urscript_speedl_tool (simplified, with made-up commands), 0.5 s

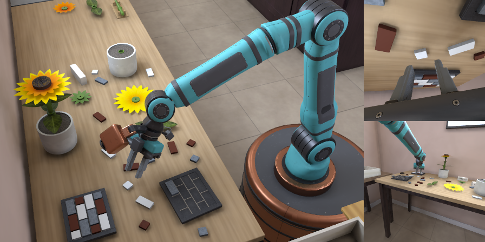R -152 958 776, -38 82 -42, 74 0 -67, 36. Camera 1017, 0 69 72, 100 0 0

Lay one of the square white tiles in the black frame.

speedl(in_tool([-0.001, 0.001, 0.002, 0.00, 0.00, 0.00]), a=5)
rq_move(172)
